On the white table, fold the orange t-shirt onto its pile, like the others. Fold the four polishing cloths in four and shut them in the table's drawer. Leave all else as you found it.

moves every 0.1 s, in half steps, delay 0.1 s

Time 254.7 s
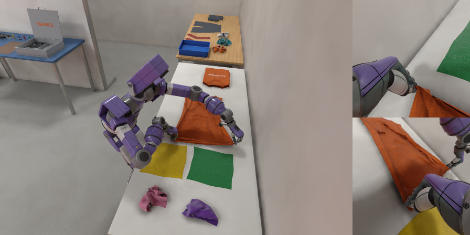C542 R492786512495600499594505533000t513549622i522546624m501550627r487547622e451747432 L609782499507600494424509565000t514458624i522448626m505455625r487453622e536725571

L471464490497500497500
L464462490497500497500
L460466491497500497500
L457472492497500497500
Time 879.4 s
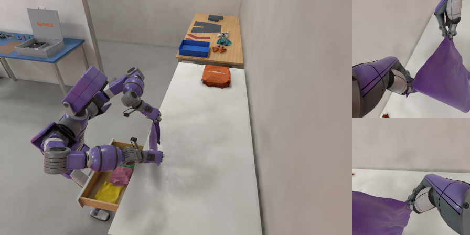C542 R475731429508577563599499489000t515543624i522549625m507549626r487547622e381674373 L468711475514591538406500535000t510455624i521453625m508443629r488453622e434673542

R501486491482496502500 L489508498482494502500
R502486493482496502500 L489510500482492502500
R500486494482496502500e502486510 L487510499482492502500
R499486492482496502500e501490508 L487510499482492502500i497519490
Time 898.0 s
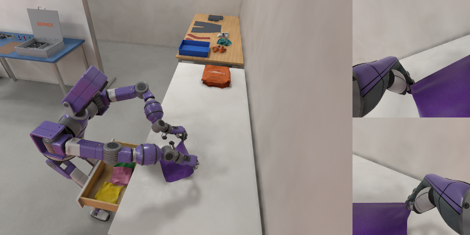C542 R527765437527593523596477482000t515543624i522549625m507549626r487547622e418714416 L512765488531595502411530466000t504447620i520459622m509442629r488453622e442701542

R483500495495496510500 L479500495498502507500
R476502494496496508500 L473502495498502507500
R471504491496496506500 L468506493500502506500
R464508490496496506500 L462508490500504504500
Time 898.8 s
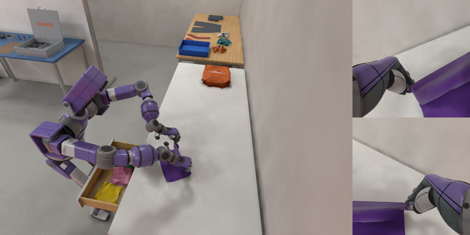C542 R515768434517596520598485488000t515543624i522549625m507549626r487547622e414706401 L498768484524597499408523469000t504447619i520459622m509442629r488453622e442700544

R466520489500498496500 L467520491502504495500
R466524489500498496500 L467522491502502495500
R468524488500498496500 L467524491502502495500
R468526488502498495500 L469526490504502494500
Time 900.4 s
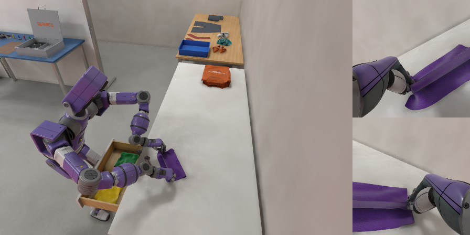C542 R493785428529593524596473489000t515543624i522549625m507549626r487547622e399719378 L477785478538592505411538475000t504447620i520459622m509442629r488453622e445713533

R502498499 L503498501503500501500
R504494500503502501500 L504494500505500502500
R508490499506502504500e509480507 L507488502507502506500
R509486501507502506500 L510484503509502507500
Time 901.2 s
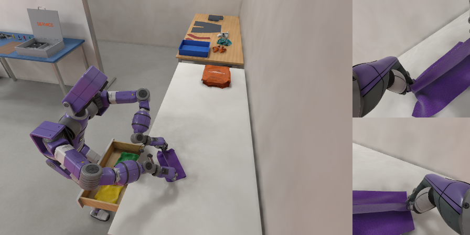C542 R496780429523592531597481484000t515543624i522549625m507549626r487547622e402712381 L480780479530594516408533480000t504446619i520459622m509442629r488453622e445706532

R511480502510504509500 L513480501512502510500
R512480504510504509500 L512480504512502510500
R512480504508504510500 L512480504514502510500
R513480501508504510500 L513480501514502510500
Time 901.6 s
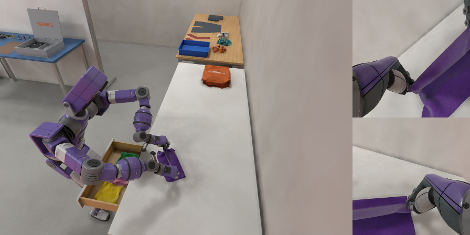C542 R499776430518591536597489480000t515543624i522549625m507549626r487547622e405705385 L483775479523594525405527484000t504446619i520458622m509442629r488453622e445702531

R513480500509504507500 L513480501512502510500
R511478500509504507500 L511480502512502510500t515476487
R511480502510504509500 L511480502514502510500
R512480504510504509500 L511480502514502510500
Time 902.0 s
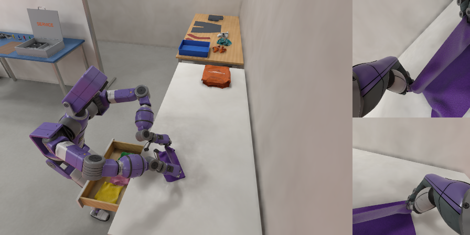C542 R501771430514590542597496477000t515543624i522549625m507549626r487547622e406703387 L485771480516593534403522488000t504446619i520458622m509442629r488453622e445699529

R511482502510504509500 L513480501514500510500e499484485
R511482502509504507500 L513482501514500510500e498480482
R511482502507504508500 L511482502514500510500
R511482502507504508500 L512482504514500508500
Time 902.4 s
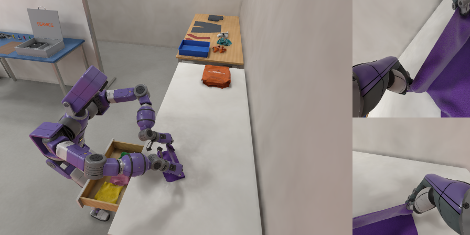C542 R503767431509588547596504474000t515543624i522549625m507549626r487547622e407704389 L487767481510590543402516490000t504445619i520458622m509442629r488453622e444696525

R511480502509504507500 L511482502514502508500
R509482501509504507500 L513482501514502510500
R509482501508504505500 L513482501516500509500
R511482502507504506500 L511482502515500507500
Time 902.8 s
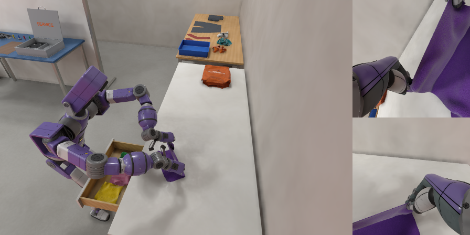C542 R505763432506585552595510472000t515543624i522549625m507549626r487547622e409705390 L490763482504585552401510492000t504445619i520458622m509441629r488453622e444694522

R511482502507504508500 L511484502514500508500
R510482503509504507500 L512484504514500508500
R511482502509506507500 L511484502516500509500
R511482502509506507500 L513484501516502509500
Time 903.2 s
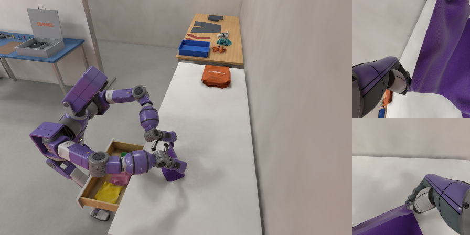C542 R507759433503582557594517470000t515543624i522549625m507549626r487547622e410706394 L492759482499579561400505493000t504445619i520459622m509441630r488453622e444693517

R511482502508504505500 L513484501514502508500
R509484501507504506500 L512484504514500508500
R509486501507504506500 L510486503514500508500
R507486502507504506500 L509488501511500507500
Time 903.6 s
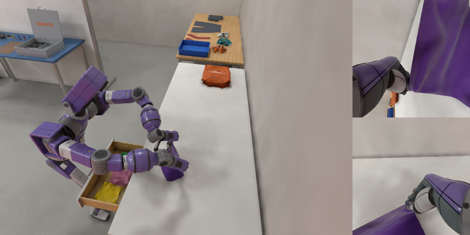C542 R510755433501579561592523468000t515543624i522549625m507549626r487547622e412706397 L495755483495572569400499494000t503444619i520459622m509442629r488453622e443693513

R505490502506502504500 L507490502508500504500
R504492500503502503500 L505494502505500502500
hold
hold
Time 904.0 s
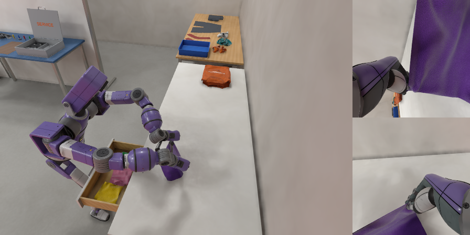C542 R510754433500577563591526467000t515543624i522549625m507549626r487547622e413706400 L496754483493569572400497493000t503444618i520459622m509442629r488453622e443693511

hold
hold
L501500502
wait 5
R503502501 L503502501
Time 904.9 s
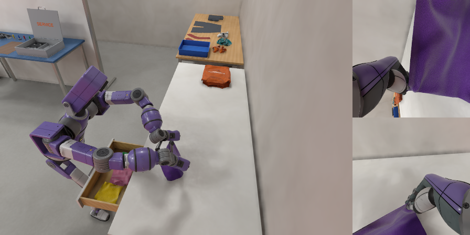C542 R510754434500577563591526467000t515543624i522549625m507549626r487547622e413706399 L496754483493569572400497493000t503444618i520459622m509442629r488453622e443693511

R507504502499500496500 L507506502499502498500
R511508502498500494500 L512510504498502494500
R513510501495500493500 L515512505497502492500
R515514505495502491500 L517516506495504493500
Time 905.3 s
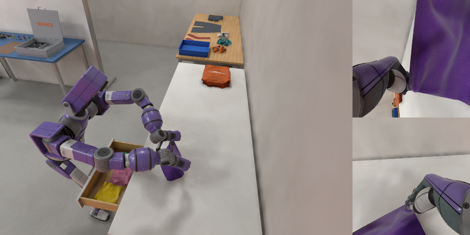C542 R512755434503579562592522467000t515543624i522549625m507549626r487547622e414708401 L498756484496570571400500495000t503444618i520459622m509442629r488453622e443695511

R517514506494502489500 L519518506493504492500
R517516506494500489500 L520518508493504492500e502504512
R517516505494500489500 L520518508495504491500e501502508
R517516505494500489500 L519518506494504489500
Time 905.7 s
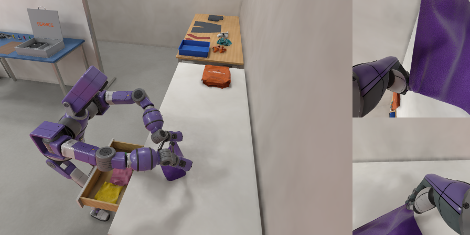C542 R516759435509581558593514466000t515543624i522549625m507549626r487547622e415710403 L503760485502573568400505497000t503445619i520460622m509442629r488453622e444696514

R517514505494500489500 L519520506494502489500
R517516505494502489500 L520520508495502491500
R517518505494502489500 L520520508495504491500
R515516505494500489500 L519520506492504490500
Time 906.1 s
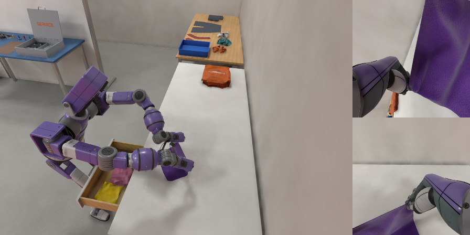C542 R520762436516583554594505465000t515543624i522549625m507549626r487547622e416712406 L507764486509576565401512499000t503445619i520460622m509442629r488453622e444698515

R513514506494500489500 L519520506490504491500
R512514504494500489500 L517520506491502493500
R514516503494500489500 L518520508491502493500
R514518503496500489500 L520520508490502491500
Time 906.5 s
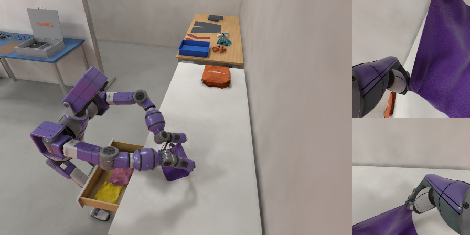C542 R523765437522583551594497465000t515543624i522549625m507549626r487547622e416715409 L511768487514579559402518500000t503445619i520460622m509442629r488453622e445701518

R513518506496498489500 L520522508490504491500e503524520
R512516504494498489500 L517522506491504493500e503528520
R510516505495500491500 L518522508491502493500
R510516505495500491500 L518520508490502491500
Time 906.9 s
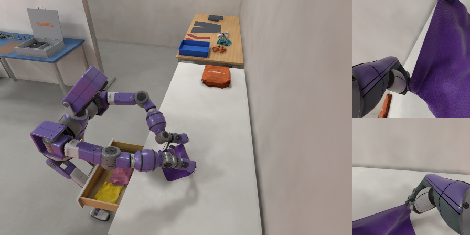C542 R526769438528583548593488466000t515543624i522549625m507549626r487547622e417718412 L516773489520582553403524500000t503445619i520460621m509442629r488453622e445706521

R510516505495500491500 L517522506490502491500
R510514503497500491500 L515520505491502493500
R510512503497500491500 L513518506493502494500
R507510502497500492500 L510512505496502495500
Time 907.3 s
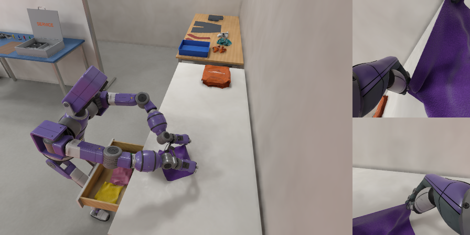C542 R528772439533583545593481467000t515543624i522549625m507549626r487547622e417722415 L519777490525584548404529500000t502445619i520460621m509442629r488453622e445709523

R504506500 L508508504497502497500
R501504502499500498500
R500502500 L503502501497500499500
hold
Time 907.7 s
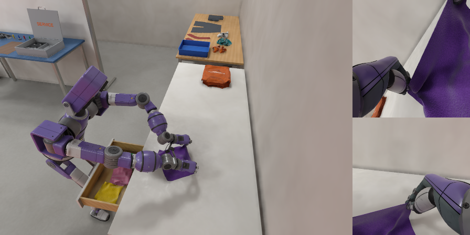C542 R529773439534583544592479467000t515543624i522549625m507549626r487547622e417723416 L520778490527584546405530500000t502445619i520460621m509442629r488453622e445710524

hold
hold
R498498501498498501500 L496498500
R496496500499498503500 L491496499499498503500
R494494496498498505500 L489492498497496503500
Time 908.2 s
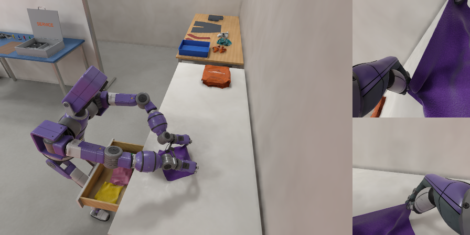C542 R528773439534583544593479468000t515543624i522549625m507549626r487547622e417722416 L520778490527585546405530500000t503445619i520460621m509442629r488453622e445710524

R492494495498498505500 L486490497498494505500
R488494496498498507500 L482488496498492505500
R485494495497496510500 L479486495496492506500
R485492495495496510500 L476486494496492506500
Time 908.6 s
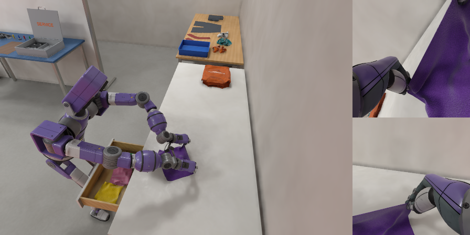C542 R526772438529585543594484470000t515543624i522549625m507549626r487547622e417719412 L516776489522586545404527495000t502445618i520461621m509442629r488453622e445708525

R483494495496496508500 L475488494496492506500
R483498494496496508500 L474492493496492506500
R483498494496496508500 L474492493496492506500e499484498
R481498494498494507500 L472492493e500486500
